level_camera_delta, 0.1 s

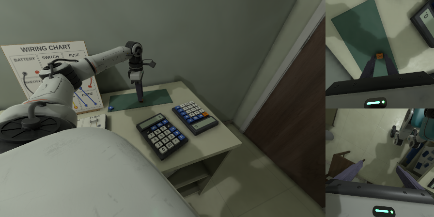R 444 111 -241, 0 100 0, -66 0 75, 128. L -131 397 581, 0 100 0, 1 0 -100, 35. Base. Head 49 40. Camera 436, 0 64 77, 100 0 0

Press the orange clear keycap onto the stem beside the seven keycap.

R500500500 L500501500500500500500 B500500500
